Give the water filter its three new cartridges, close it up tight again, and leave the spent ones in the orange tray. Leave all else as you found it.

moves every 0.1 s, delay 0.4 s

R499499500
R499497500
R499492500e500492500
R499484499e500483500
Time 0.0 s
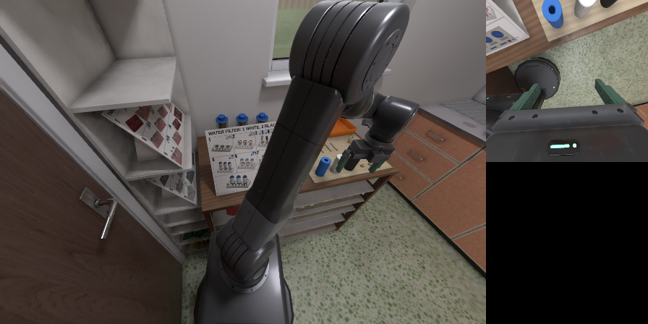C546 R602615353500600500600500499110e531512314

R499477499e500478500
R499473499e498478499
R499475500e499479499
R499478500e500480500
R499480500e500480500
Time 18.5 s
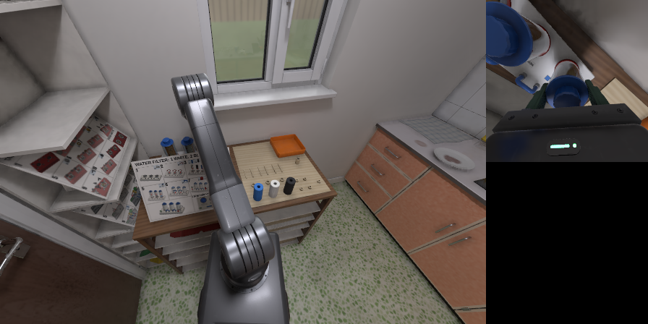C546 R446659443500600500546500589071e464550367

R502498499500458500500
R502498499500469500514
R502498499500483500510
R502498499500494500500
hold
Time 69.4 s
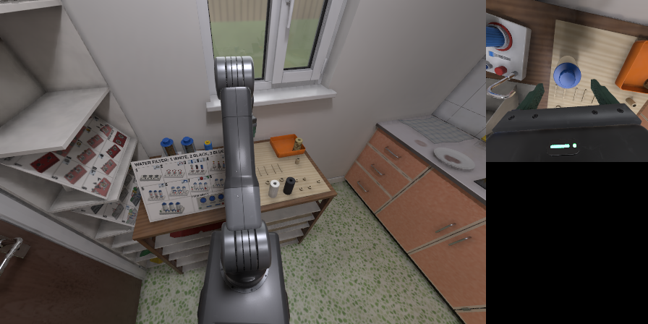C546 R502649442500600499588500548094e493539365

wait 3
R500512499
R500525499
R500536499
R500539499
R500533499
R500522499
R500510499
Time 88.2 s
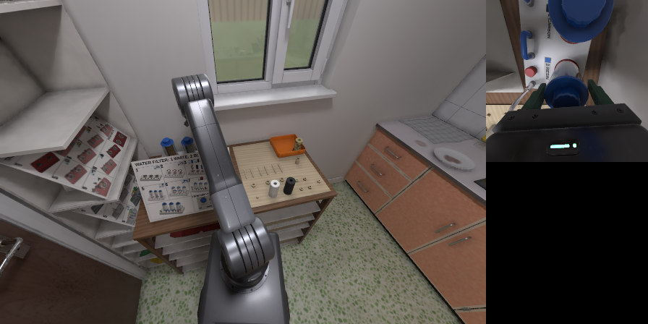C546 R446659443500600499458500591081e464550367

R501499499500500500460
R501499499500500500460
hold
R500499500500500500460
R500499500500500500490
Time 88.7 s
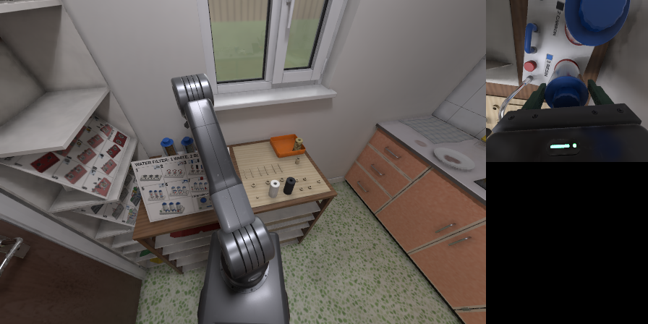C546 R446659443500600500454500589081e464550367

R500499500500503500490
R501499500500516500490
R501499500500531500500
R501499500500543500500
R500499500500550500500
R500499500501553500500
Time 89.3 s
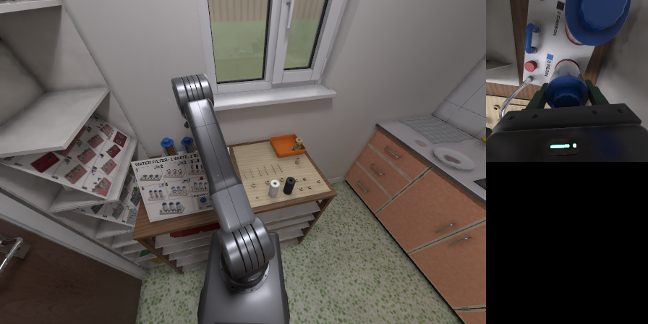C546 R446659443501600500458501591071e464550367

R500499500501554500500
R501499500501554500500
R501499500501554500500
R501499500501554500500
R500499500500553500500
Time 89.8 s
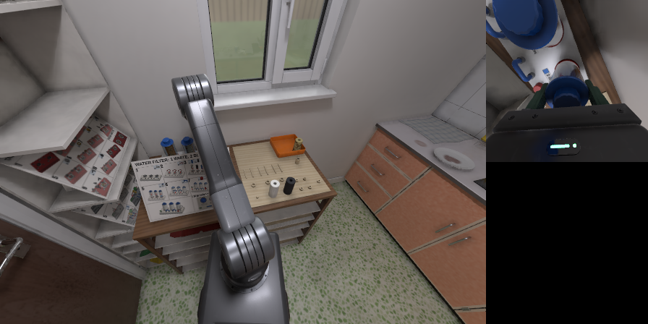C546 R446660443500600499542501591071e464550367

R500499500500553500500
R500499500500553500500
R500499500500553500500
R500499500500553499500
R500499500500553499500
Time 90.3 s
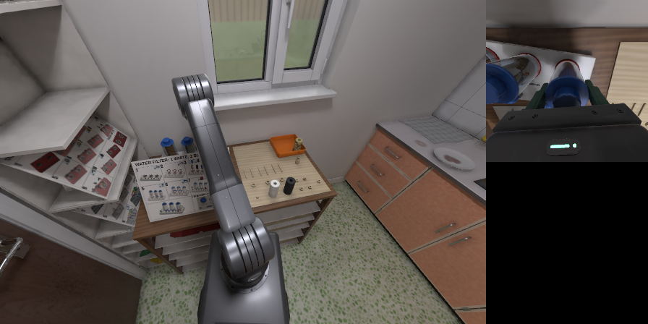C546 R446660443500600500599501513071e464550367

R500499500500553500500
R500499500500553500500
R500499500500553500500
R500499500500553500500
R500499500500554500500
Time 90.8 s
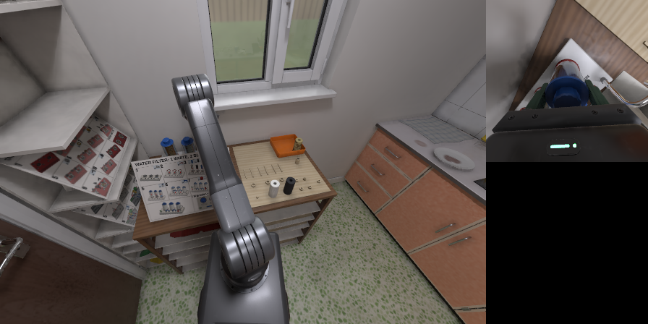C546 R446660443500600500564500423071e464550367

R500499500500554500500
R500499500500551500500
R500499500500543500500
R500499500500532500514
R500499500500517500510
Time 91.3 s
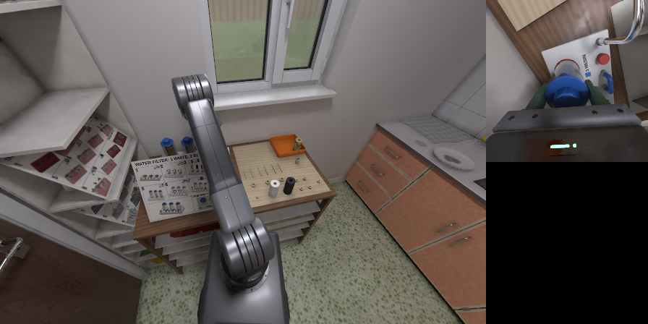C546 R446660443500600500478500402071e464550367

R500499500500506500500
hold
hold
hold
hold
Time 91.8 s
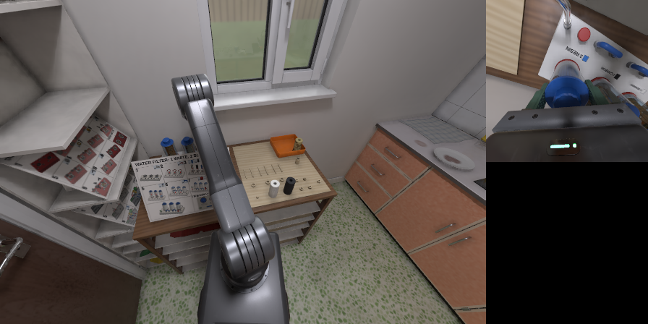C546 R446660443500600500420500440071e464550367

hold
R501499499500484500500
R501499499500467500500
R501499499500456500500
R501499499500450500500
R501499499500448500500
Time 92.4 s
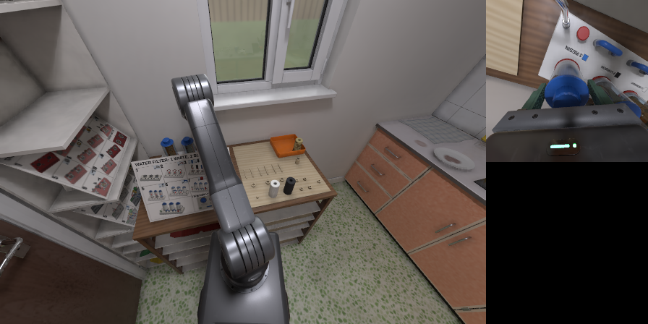C546 R446660443500600500422500437081e464550367

R501499499500447500500
R501499499500447500500
R501498499500447500500
R501498499500447500500
R501499499500447500500
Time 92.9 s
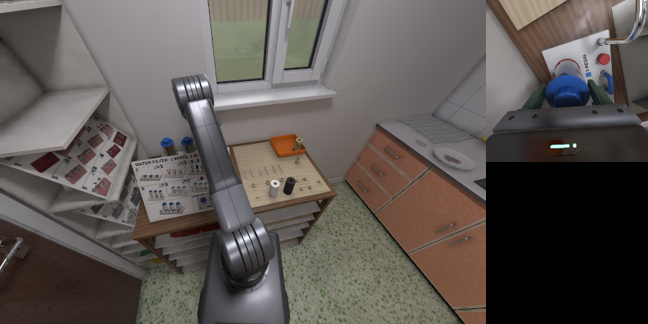C546 R446660443500600500510500400081e464550367

R501499499500447500500
R501499499500447500500
R501499499500447500500
R501499499500447500500
R501499499500447500500
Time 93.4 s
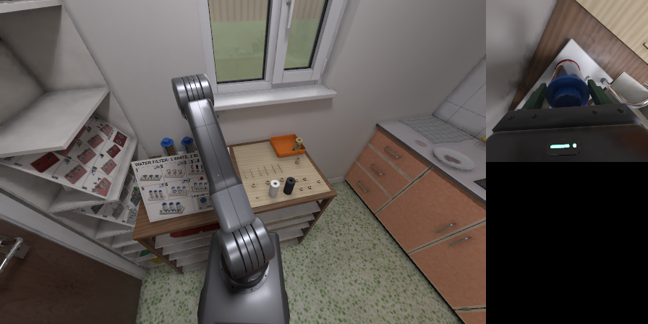C546 R446660443500600500584500446081e464550367

R501499499500447500500
R501499499500447500500
R501499499500447500500
R501499499500447500500
R501499499500446500500
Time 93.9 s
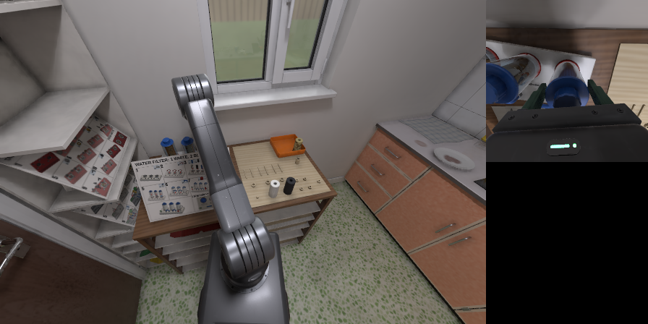C546 R446660443500600500586500551081e464550367

R501499499500446500500
R501499499500449500500
R501499498500457500500
R501499498501468500500
R501498499501483500500
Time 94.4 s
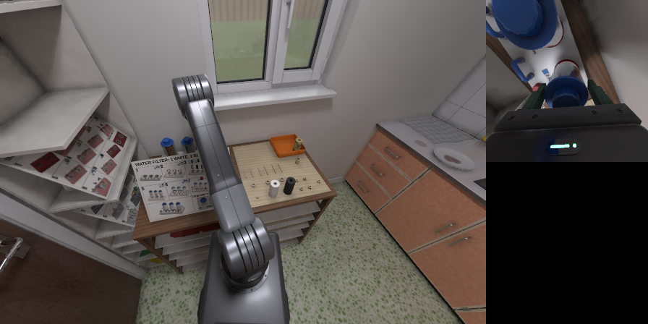C546 R446660443500600500511501599081e464551367

R501498499500495500500
R500499500500499500500
R501500499500500500460
R501499499500500500460
R501499499500500500460
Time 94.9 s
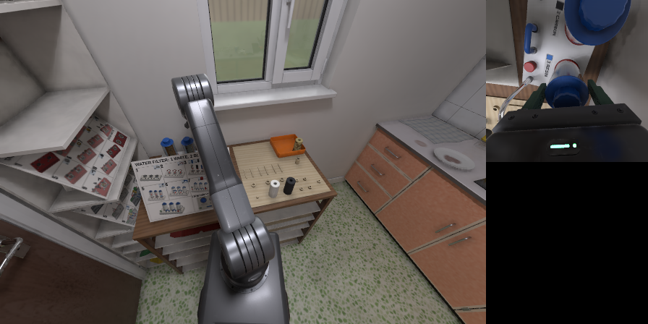C546 R446660443500600500454500589081e464550367

R501499499
R500499500500501500490
R500499500500501500490
R500499500500503500490
R500499500501515500500
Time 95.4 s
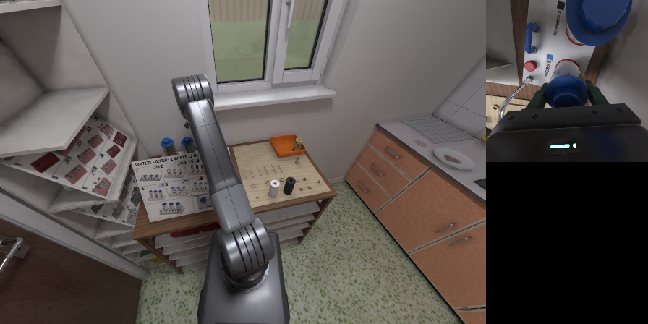C546 R446660443500600499453501589071e463551367

R500499500501530500500
R500499500501543500500
R500499500501551500500
R500500500501553500500
R500500500501554500500
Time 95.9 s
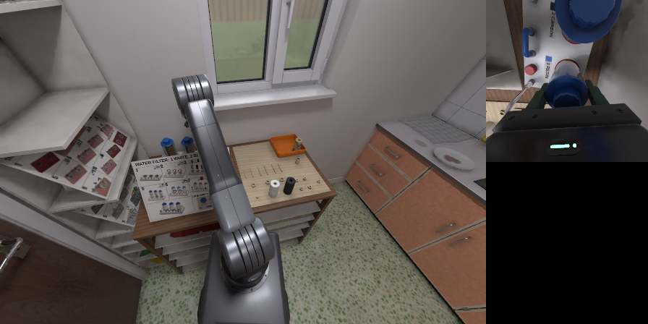C546 R446660443501600499469501595071e463551367

R500500500501554500500
R500500500501554500500
R500500500501554500500
R500500500500554500500
R500500500500553500500
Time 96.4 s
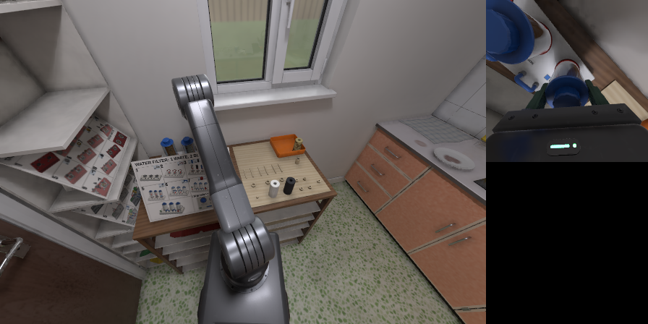C546 R446660443500600499567500574071e464551367

R500500500500553500500
R500500500500554500500
R500500500500554500500
R500500500500554500500
R500500500500554500500
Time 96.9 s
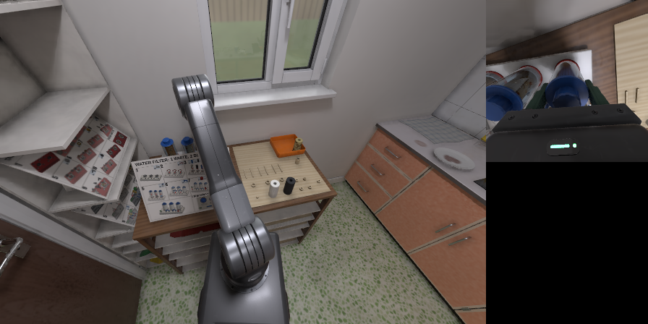C546 R446660443500600500600500493071e464551367

R500500500500554500500
R500500500500554500500
R500500500500554500500
R500500500500554500500
R500500500500554500500
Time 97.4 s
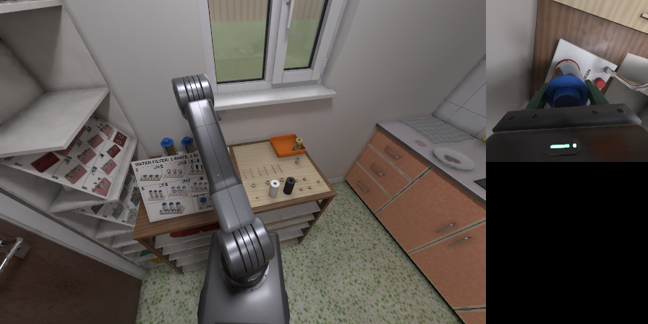C546 R446660443499600500547500412071e464551367

R500500500500552500500
R500500500500543500500
R500500500500532500514
R500500500500518500510
R500499500500507500500
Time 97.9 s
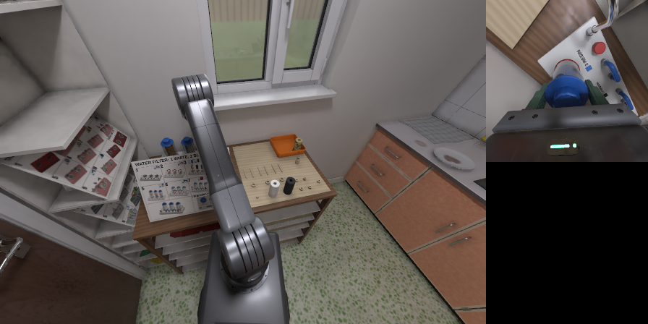C546 R446661443500600501443500418071e464551367

hold
hold
hold
hold
hold
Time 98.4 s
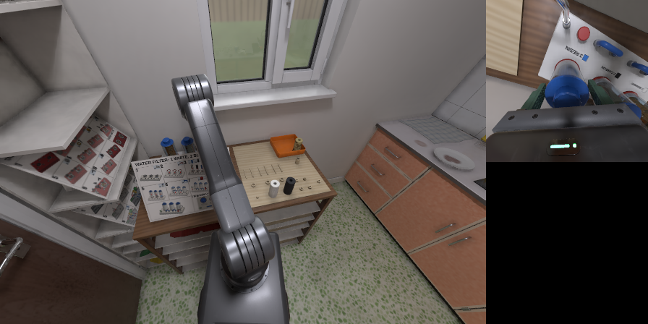C546 R446661443500600500420500440080e464551367

R501499499500484500500
R501499499500467500500
R501500499500457500500
R501500499500451500500
R501499499500447500500
R501499499500447500500
R501499499500447500500
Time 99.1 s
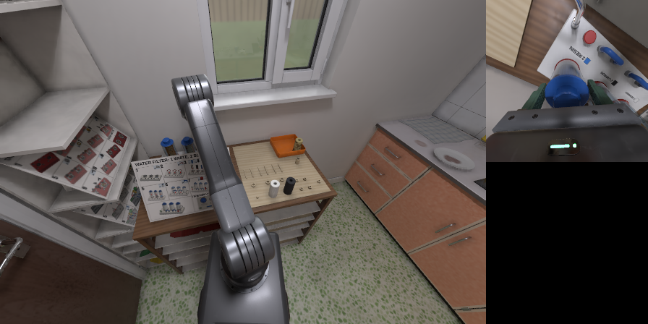C546 R446661443500600500444500417081e463551367

R501499499500447500500
R501499499500447500500
R501499499500447500500
R501499499500447500500
R501499499500447500500
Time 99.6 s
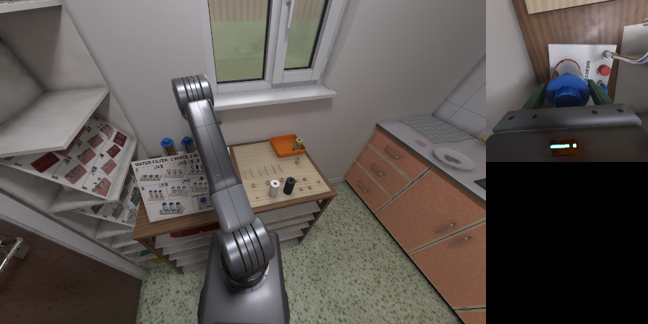C546 R446661443500600500529500404081e463551367

R501499499500447500500
R501499499500447500500
R501499499500447500500
R501499499500447500500
R501499499500447500500
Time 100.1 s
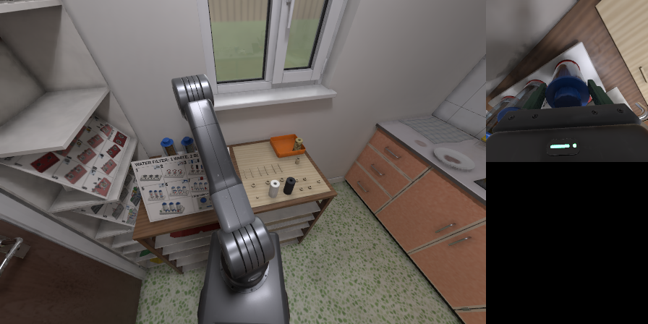C546 R446661443500600500599500484081e464551367

R501499499500447500500
R501499499500447500500
R501499499500446500500
R501499499500446500500
R501499499500449500500
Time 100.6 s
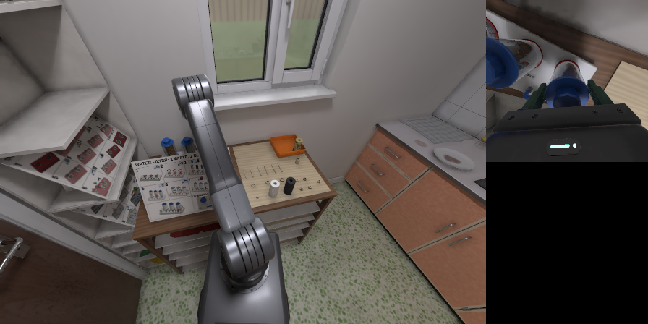C546 R446661443500600500567500575081e464551367

R501499499500457500500
R501499499501468500500
R501499498501483500500
R501499498500494500500
hold
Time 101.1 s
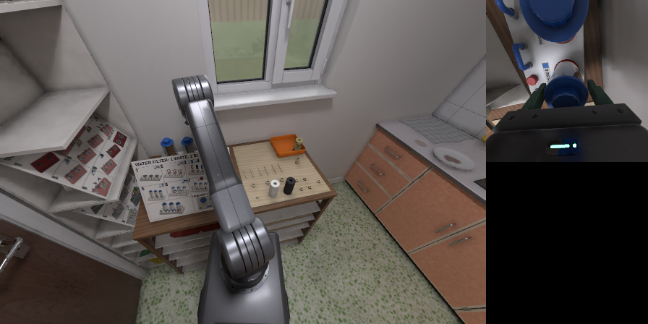C546 R446661443500600499475501597081e464551367

R501499500500501500460
R501499499500501500460
R501499499500500500460
hold
hold
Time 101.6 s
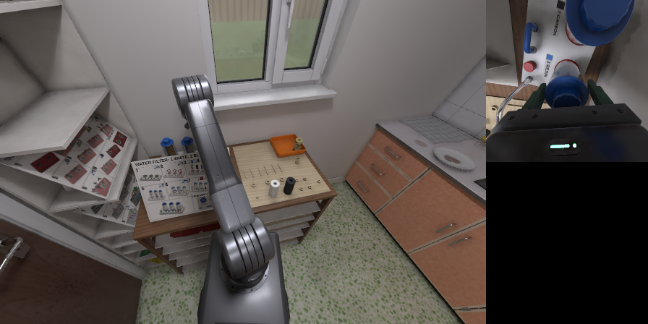C546 R446661443500600500453500588081e463551367

R500499500501500500490
R500499500501503500490
R500499500500516501490
R500499500500531501500
R500499500501544500500
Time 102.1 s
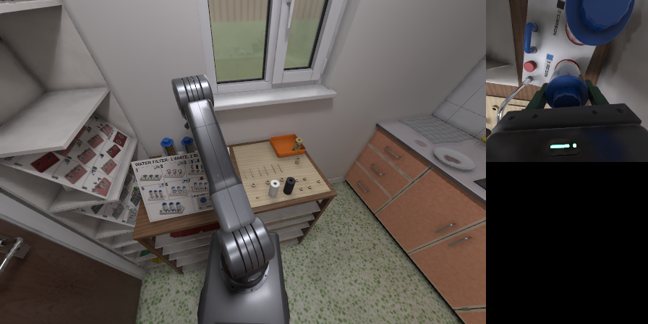C546 R446661443501600499454501589070e463551367

R500499500501552500500
R500499500501554500500
R500499500501555500500
R500499500501555500500
R500499500501555500500
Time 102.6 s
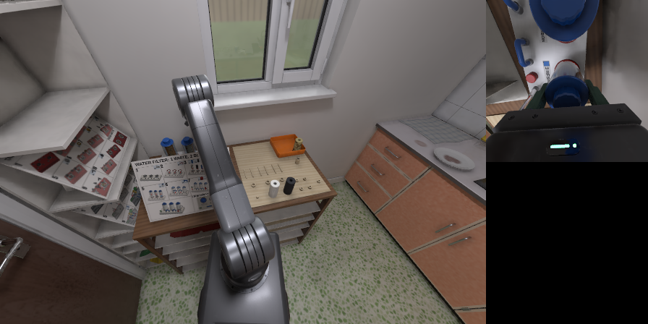C546 R446661443500600499504501600070e463551367

R500499500500555500500
R500499500500553500500
R500499500500545500500
R500499500500536500500
R500499500500531500500
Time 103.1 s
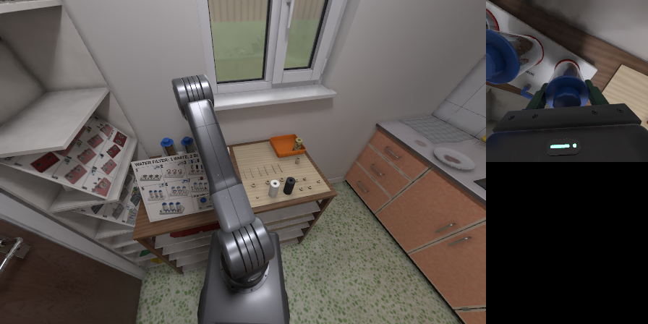C546 R446661443500600499582501557070e464551367

R500499500500528500500
R500499500500524499500
R500499499500523500500
R500499499500520500500
R500499498500516500500
